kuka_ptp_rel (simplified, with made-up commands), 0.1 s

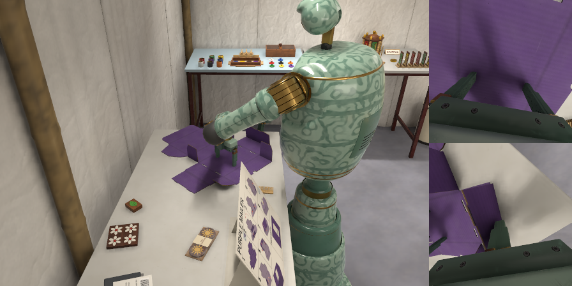R joints 51 39 -77 93 87 -77 76, 418 -153 44, 1 26 -97, -5 -97 -26, 0. L joints 55 22 -85 80 82 -89 -5, 430 99 15, 0 0 -100, -100 6 0, 101. Torso joints 419. Base. Camera -538 1195 982, 59 -62 -51, -74 -68 -3

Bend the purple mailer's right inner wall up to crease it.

R: PTP_REL {A1 -0.02, A2 -1.18, A3 -0.76, A4 -1.51, A5 -1.02, A6 -0.74, A7 0.80}
L: GRIP(101.4)
